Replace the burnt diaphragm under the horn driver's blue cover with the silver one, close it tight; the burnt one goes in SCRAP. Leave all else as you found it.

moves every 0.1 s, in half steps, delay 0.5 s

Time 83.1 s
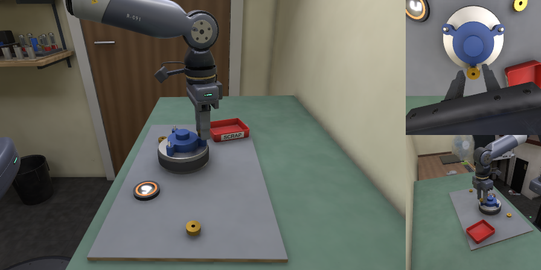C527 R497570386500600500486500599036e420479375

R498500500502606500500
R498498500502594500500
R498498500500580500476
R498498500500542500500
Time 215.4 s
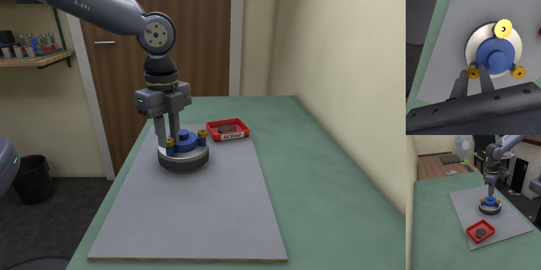C527 R477570376500600499578501562024e407466371

R498500500502594499500
R498500500500578500500
R498500500500546500500
hold
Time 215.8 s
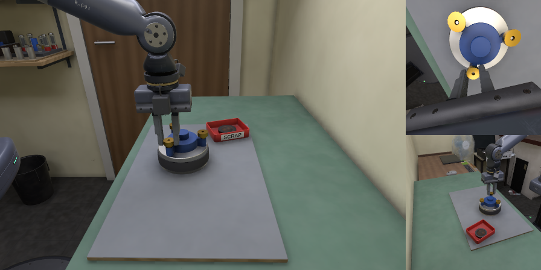C527 R477570376500600499599500486024e407466371

hold
hold
R500500500500496500512
R500500500500488500500
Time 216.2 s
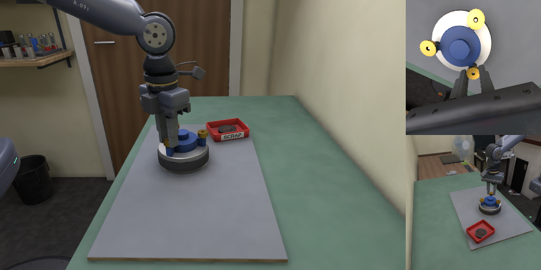C527 R477570376500600500567500426024e406466371

R498498500500464500500
R498498500500438500500
R498498500500416500500
R498498500500402500500
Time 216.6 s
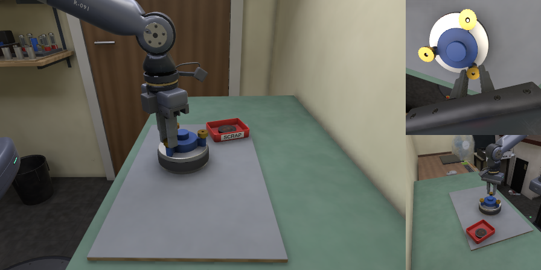C527 R477570376500600500563500422024e407466371

R499498498500396500500
R499498498498396500500
R500498500499396498500
R500498500500396500500
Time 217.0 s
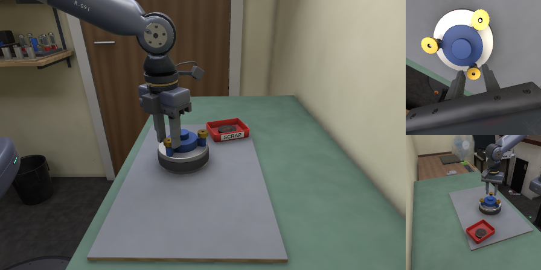C527 R477570376500600500581500441036e407466371

R498500500500394500500
R498500500500396500500
R498498500498394500500
R499498498498396500500
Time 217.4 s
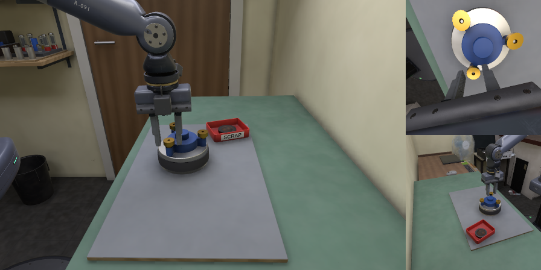C527 R477570376500600500599500514036e407466371

R498498500498394500500
R498498500500394500500
R498500500500394500500
R499500498498394500500
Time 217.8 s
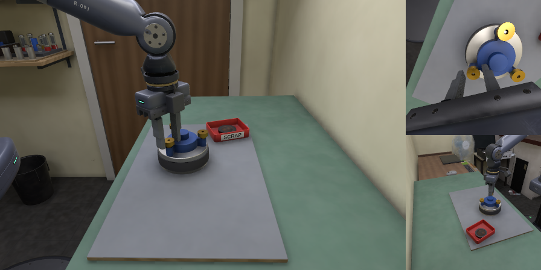C527 R477570376500600500551500586036e407466371

R498498500498394500500
R498498500500396500500
R500498500500394500500
R500498498498396500500
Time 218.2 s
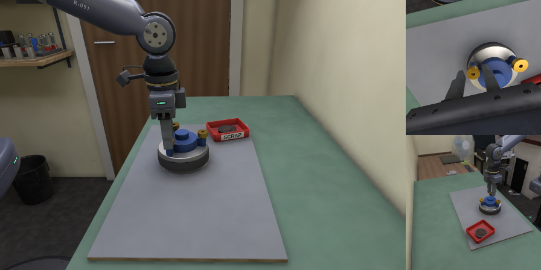C527 R477570377500600500484500599036e406466371

R498498500498394500500
R498500500498396500500
R498500500500406500500
R498498500500424500476
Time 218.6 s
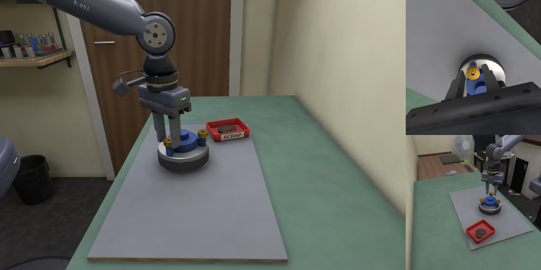C527 R477570376500600500413500549036e407466370

R499498498500458500500
R498498500500496500500
R498500500500534498500
R498500500500564498500
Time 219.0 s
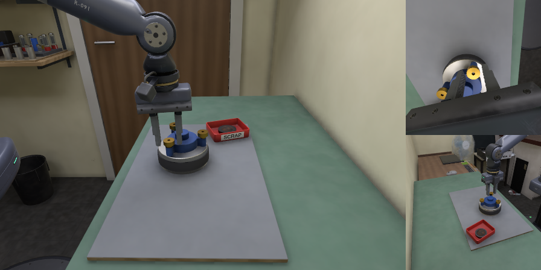C527 R477570376500600500402500481036e407466371

R498500500502586500500
R498500500502598500500
R498500500502604500500
R498500500502604500500
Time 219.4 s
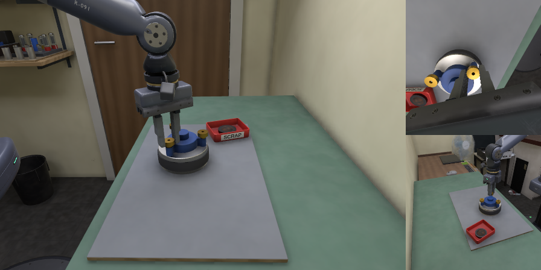C527 R477570376500600500413500450024e407466370

R498500500502606500500
R498500500502604500500
R498500500502604500500
R498500500502604500500
